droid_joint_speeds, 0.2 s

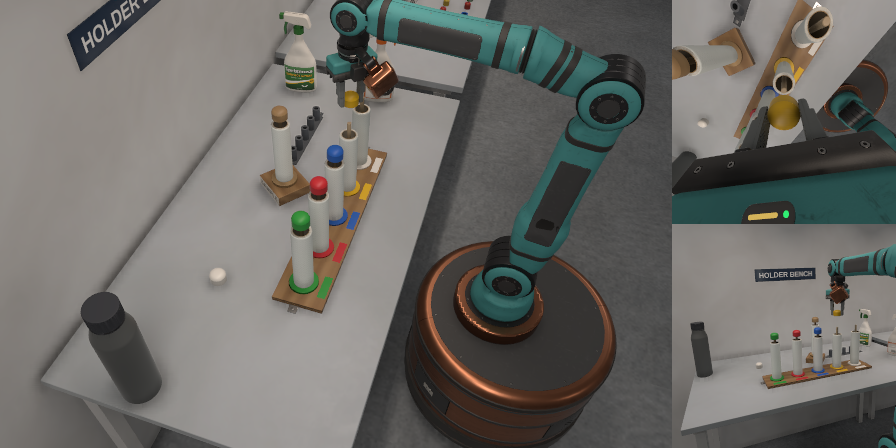R joints 8 -10 99 0 91 -137, 547 -64 316, 0 0 -100, -77 -63 0, 40. Base. Camera 304 1065 1145, 16 -65 -74, -97 -25 1

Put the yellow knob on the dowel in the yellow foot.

[0.02, 0.00, 0.14, 0.00, -0.15, -0.02, 0.73, 0.000, 0.000, 0.00]
